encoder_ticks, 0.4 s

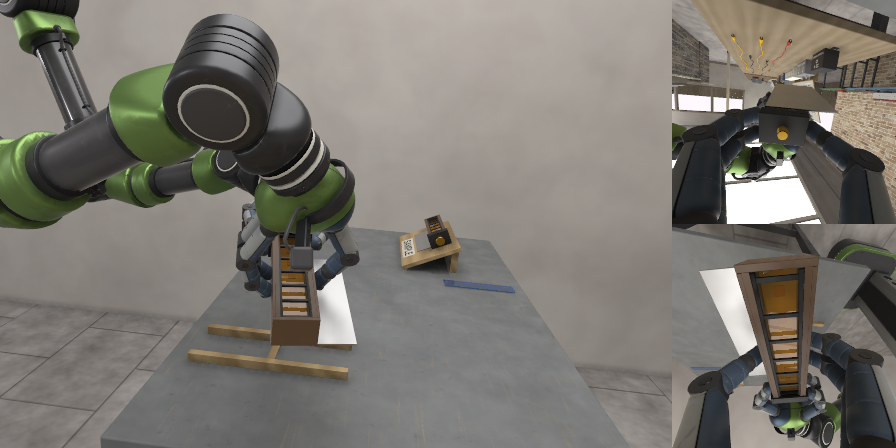R joints 15 41 76 -140 89 -10, 698 -257 209, -14 47 -87, -97 -26 1, 37, tips 0 -26 145, 12 29 146, -12 28 146. L joints -23 22 85 28 -31 -125, 677 -175 225, 21 -95 -23, 97 22 -2, 44, tips 0 30 145, 12 -31 146, -12 -31 146. Torso joints 657. Base. Camera 779 -742 408, -8 96 -27, 99 10 7
2222,2511,2911,454,3057,1935,37,0,-26,145,12,29,146,-12,28,146,1792,2302,3011,2362,1697,627,44,0,30,145,12,-31,146,-12,-31,146,657,0,0,2048

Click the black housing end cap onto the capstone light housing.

2218,2509,2918,459,3060,1940,23,0,3,132,12,5,139,-12,5,139,1796,2296,3023,2368,1689,623,30,0,0,134,12,-6,139,-12,-6,139,657,0,0,2048
